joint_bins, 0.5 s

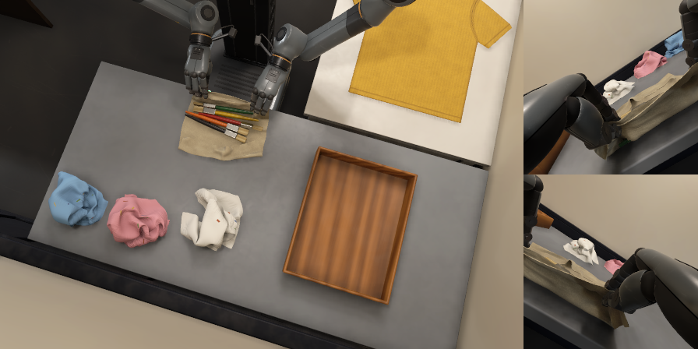R joints 26 27 -103 88 -54 -78 128, 380 33 59, 55 15 -82, 82 5 57, 0, tips 16 40 124, 24 51 125, 6 49 126, -13 48 121. L joints 11 63 -87 97 -76 -61 147, 380 196 58, 56 -14 -82, -82 3 -57, 0, tips 16 -31 123, 23 -45 123, 6 -45 124, -13 -48 121. Torso joints 820. Base. Camera 787 349 1165, -19 -6 -98, -30 95 0

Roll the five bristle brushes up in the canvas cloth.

138 137 139 147 167 147 109 1 128 128 128 128 128 128 128 128 128 128 128 128 140 138 134 145 171 161 103 0 128 128 128 128 128 128 128 128 128 128 128 128 128 128 128 128
